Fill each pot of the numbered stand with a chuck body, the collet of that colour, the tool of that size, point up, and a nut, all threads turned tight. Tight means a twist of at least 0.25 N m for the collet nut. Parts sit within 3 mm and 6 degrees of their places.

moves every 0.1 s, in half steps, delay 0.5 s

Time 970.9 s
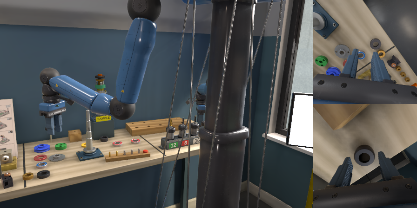C513 R576627651499600500503500600058e579545574 L395590495501600500461500408030e468556477

R500500500500500500460
R500500500500500500490
R500502500500500500490
R500502500500500500490
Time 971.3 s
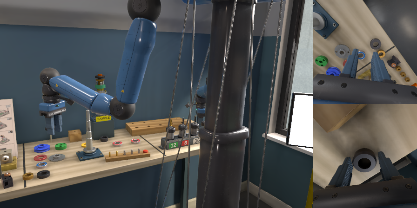C513 R576633650500600500503500600056e579544576 L395590495501600500461500408030e468556477

hold
hold
hold
hold
hold
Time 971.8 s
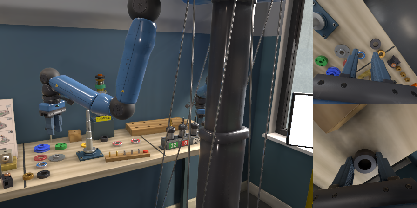C513 R576634650500600500503500600049e579544577 L395590495501600500461500408030e468556477

R500474500
R500448500500498500500
R500446500500486500500
R501456496500476500500
R502460493500468500500
R504458493500464500500
R504458491498464500500
R503458487498464500500
